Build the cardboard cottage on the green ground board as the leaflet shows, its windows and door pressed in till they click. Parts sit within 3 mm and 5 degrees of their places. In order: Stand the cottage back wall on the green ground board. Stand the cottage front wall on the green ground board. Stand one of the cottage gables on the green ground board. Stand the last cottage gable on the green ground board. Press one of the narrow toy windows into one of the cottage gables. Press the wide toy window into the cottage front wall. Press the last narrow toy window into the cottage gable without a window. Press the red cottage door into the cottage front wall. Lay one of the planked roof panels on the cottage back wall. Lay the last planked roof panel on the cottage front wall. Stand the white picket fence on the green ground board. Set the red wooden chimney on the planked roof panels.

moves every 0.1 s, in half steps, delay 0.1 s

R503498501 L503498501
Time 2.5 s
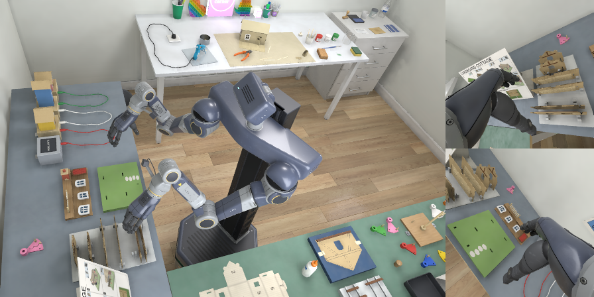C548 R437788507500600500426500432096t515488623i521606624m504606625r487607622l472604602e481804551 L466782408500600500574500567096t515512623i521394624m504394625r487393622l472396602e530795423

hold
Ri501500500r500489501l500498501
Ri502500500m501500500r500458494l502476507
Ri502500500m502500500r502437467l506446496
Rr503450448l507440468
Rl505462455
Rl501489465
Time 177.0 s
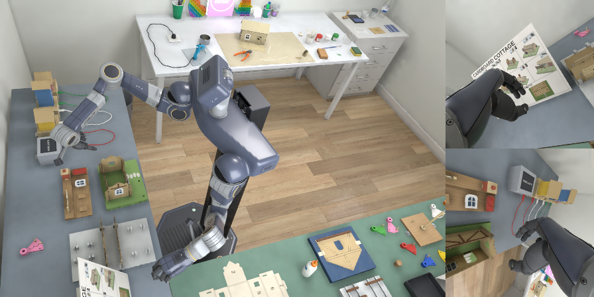C548 R399793491561572533426537556049t514515624i524579626m506579625r490540566l479540559e421722525 L492803365470594484583534544018t515470625i523437625m506437626r491460565l478461560e543818434

R482542492503530521500
R483544491503530521500
R485544490501528522500
R488546491500528525500e496522484
R488546491500526528500e497520486
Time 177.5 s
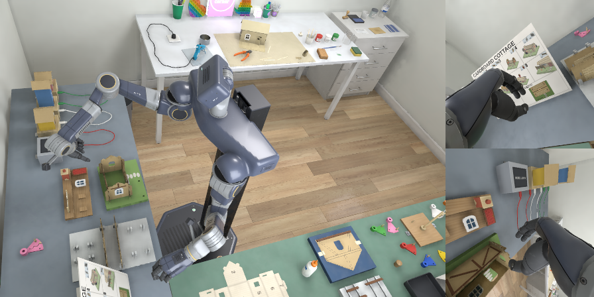C548 R393806487553583519439522576049t514515624i524579626m506579625r490540566l479540559e419730521 L491803365470594484583534544018t515470625i523437625m506437626r491460565l478461560e543819434

R490548490500524528500e498522488
R491548492500524528500e497524486
R492550491498524529500e496532493
R492548491496522530500
R496544493497518527500
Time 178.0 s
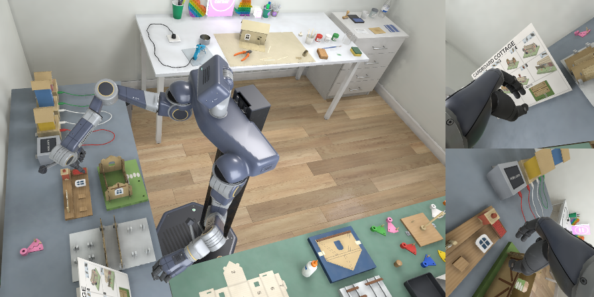C548 R390820484533594508455508589049t514515624i524579626m506579625r490540566l479540559e419737518 L492803365470594484583534544018t515470625i523437625m506437626r491460565l478461560e543818434

R497540495499516523500
R497538495498514522500
R497540495499512519500
R498548497499508514500
R499552498499506510500
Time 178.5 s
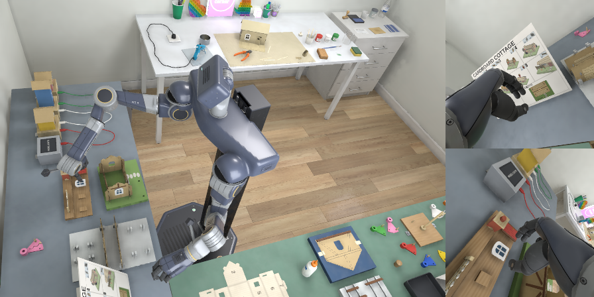C548 R387832482514599504466501594049t514515624i524579626m506579625r490540566l479540559e418744516 L492803365470594484583534544018t515470625i523437625m506437626r491460565l478461560e543818434

R502534499
R502510499499502503500
hold
hold
hold
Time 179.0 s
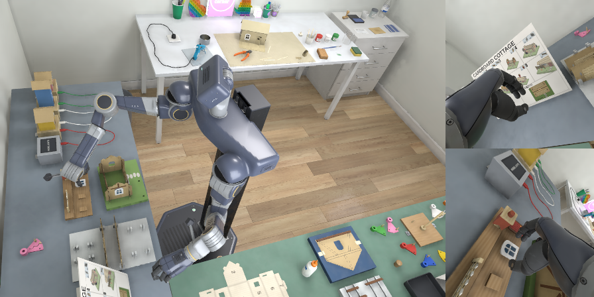C548 R387838482510599503469500595049t514515624i524579626m506579625r490540566l479540559e419747515 L492803365470594484583534544018t515470625i523437625m506437626r491460565l478461560e543818434

hold
R500514500t501501500i500499500m500499500e501508490
R500526500e502514483
R502528499501498502500t500501500
R502524499
R503514501500500500500
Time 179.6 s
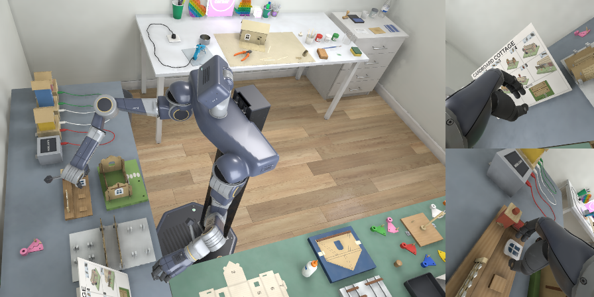C548 R387843481510599504468500595047t515516624i524578626m506578625r490540566l479540559e419750512 L491803365470594484583534544018t515470625i523437625m506437626r491460565l478461560e543819433

hold
hold
Rt500504500i500495499m500496500
Rt500505500i500494499m500495500
Rt500505500i500494500m500495500
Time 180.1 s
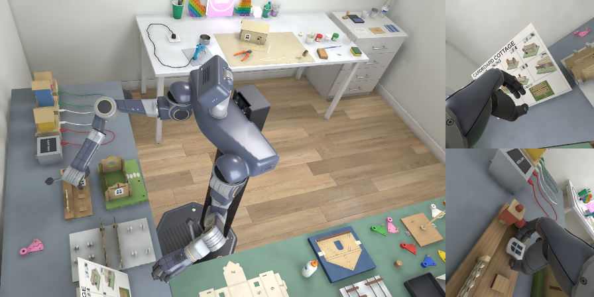C548 R387844482510599503468500595040t515519624i524574625m506574625r490540566l479540559e419751512 L492803365470594484583534544018t515470625i523437625m506437626r491460565l478461560e543819433

Rt500504500i500496500m500495500
Rt500504500i500496500m500495500
Rt500499500i500498500m500495500
Rt500503499m500499499
Rt500505499r500500498l500500498
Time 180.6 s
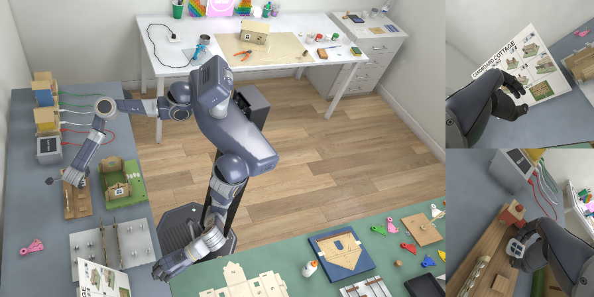C548 R387844482510599503468500595035t515520625i524570625m506570625r490540566l479540559e419751512 L492803365470594484583534544018t515470625i523437625m506437626r491460565l478461560e543819433

Rt501507499i500498500r500500497
Rm500498500l500500498
Ri499497499r500500497l500500498
hold
hold
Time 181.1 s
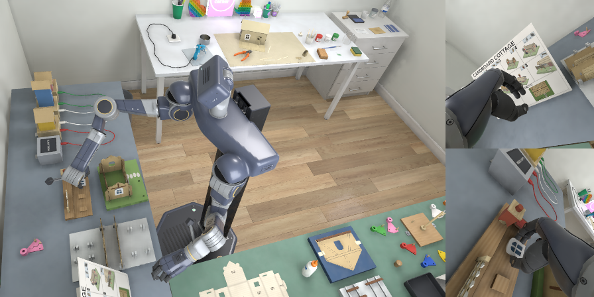C548 R387844482510599503468500595034t515522624i524570625m506571625r491540562l479540556e419751512 L492803365470594484583534544018t515470625i523437625m506437626r491460565l478461560e543819433

R503494501500496500500
R503490498500490500500
R505492497500480500500
R507496496500470500500
R507496496500466500500e498496517
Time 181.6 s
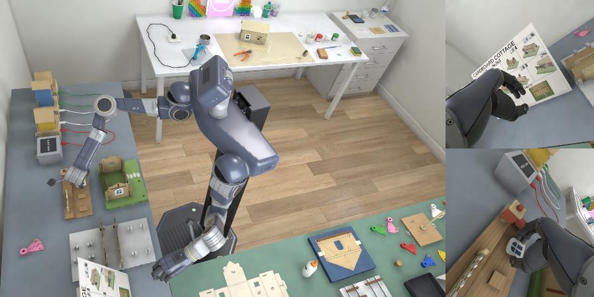C548 R388843481510599505455500589034t515522624i523570625m506571625r491540561l479540555e419748514 L492803365470594484583534544018t515470625i523437625m506437626r491460565l478461560e543819433

R506496494500464500500e498500522
R506498494500462500500
R505498497499462503500
R505498497499462503500
R505498497500462500500t499505499r499501499
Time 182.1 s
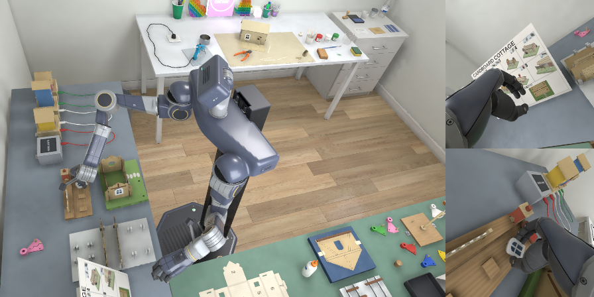C548 R389843479506599508427499568034t515522624i523570625m506571625r491540561l479540555e418746519 L491803365470594484583534544018t515470625i523437625m506437626r491460565l478461560e543819434

R504498500500464500500e500502532
R504498500500464500500
R503498501500462500500
R501498502500462500500e502498531
R501500502498462501500e503504537
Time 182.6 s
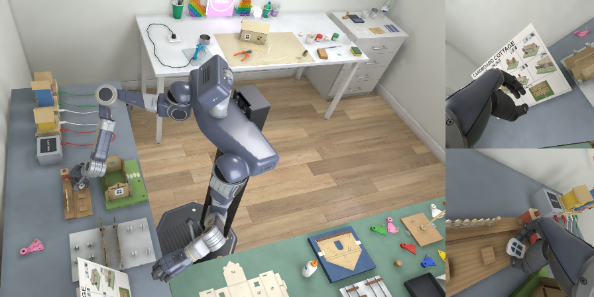C548 R389842479504599510407499538034t514522624i523570625m506571625r490541561l479540555e418745527 L492803365470594484583534544018t515470625i523437625m506437626r491460565l478461560e543818434

R501500502498462501500
R500500504500464500500e505500536
R500500504500464500500e508512546
R500500504498462501500t501505500i500497500m500497499
R498500505498462501500e509502541
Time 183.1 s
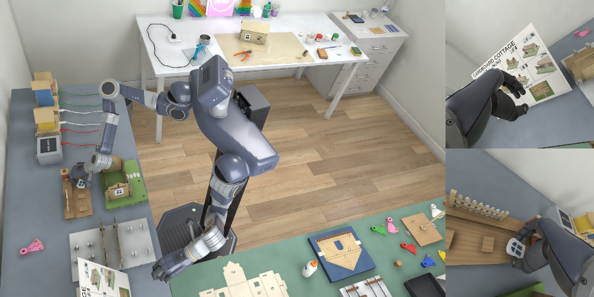C548 R389843480500599510400499503034t514522624i523570625m506571625r490541561l479540555e420746538 L491803365470594484583534544018t515470625i523437625m506437626r491460565l478461560e543818434

R497500506500468500500e511508544
R498500505500474500500
R498504504500482500500
R499508503
R501506502498498501500
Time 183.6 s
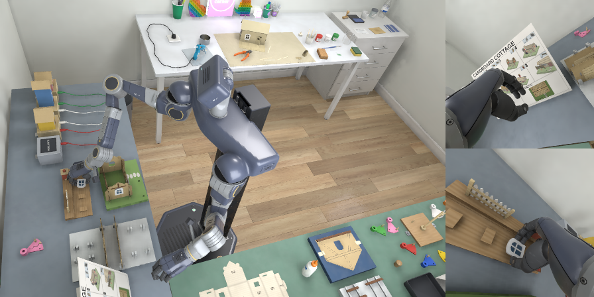C548 R388844481498599510402500482034t514521625i524570626m507570625r490541561l479540555e422747545 L491803365470594484583534544018t515470625i523437625m506437626r491460565l478461560e543819433

hold
hold
Rt501504499i500498499m500498499
Rt500501500i500499500m500499500
Rt500499500i500501500m500501500
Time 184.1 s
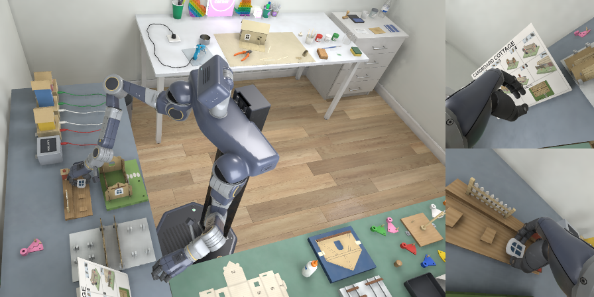C548 R388844481497600509402499482034t515521625i524570625m507570625r490541561l479540555e422748545 L491803365470594484583534544018t515470625i523437625m506437626r491460565l478461560e543819433

Rt500498500i500502500m500502500
Rt500497500i500504500m500504500
Rt500496500i500505500m500505500
Ri500505500r500500502l500500502
Rr500499503
